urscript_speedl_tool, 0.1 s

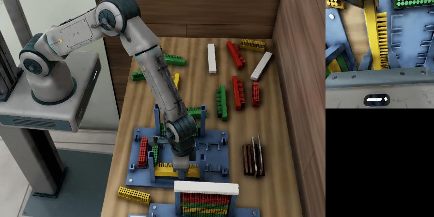R 17 1058 661, 0 100 0, 8 0 100, 33. Base. Camera 1928, -3 75 66, 100 4 0

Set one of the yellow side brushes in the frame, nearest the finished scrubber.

speedl(in_tool([-0.003, 0.002, 0.057, 0.00, 0.00, 0.00]), a=5)
rq_move(203)
set_base([0.000, 0.000, 0.00])
